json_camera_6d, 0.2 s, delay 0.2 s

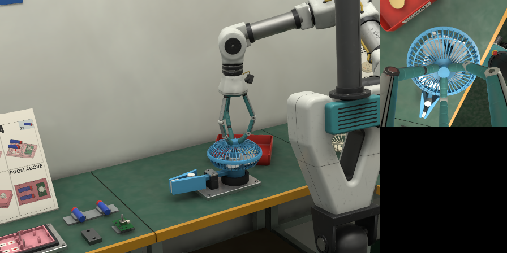R 130 41 1873, 4 94 33, 31 30 -90, 19, tips 0 -16 198, 14 8 198, -13 8 198. Camera 1624, -4 -94 -34
{"arm": {"position": [0.130, 0.041, 1.873], "rotation": [0.949, -0.142, 0.281, 0.312, 0.300, -0.901], "gripper": 0.019, "thumb": [0.000, -0.016, 0.198], "index": [0.014, 0.008, 0.198], "middle": [-0.013, 0.008, 0.198]}}

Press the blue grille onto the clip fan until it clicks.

{"arm": {"position": [0.129, 0.026, 1.867], "rotation": [0.949, -0.141, 0.282, 0.313, 0.303, -0.900], "gripper": 0.021, "thumb": [0.000, -0.017, 0.198], "index": [0.015, 0.009, 0.198], "middle": [-0.014, 0.009, 0.198]}}
